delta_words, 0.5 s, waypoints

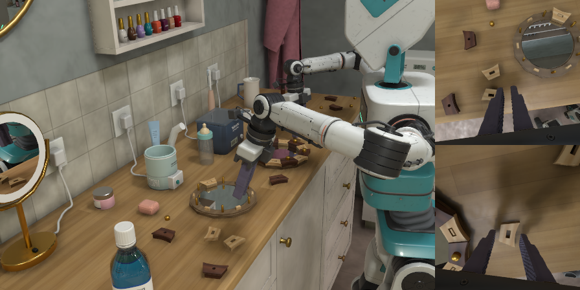R 293 683 1694, 10 99 -10, 73 0 69, 47. L 31 586 1057, -29 95 15, 48 0 88, 14. Base. Camera 715, -2 39 92, 100 5 0

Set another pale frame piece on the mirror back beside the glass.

R left 1 down 17 tipaway 0 close 8 L right 0 B500500500
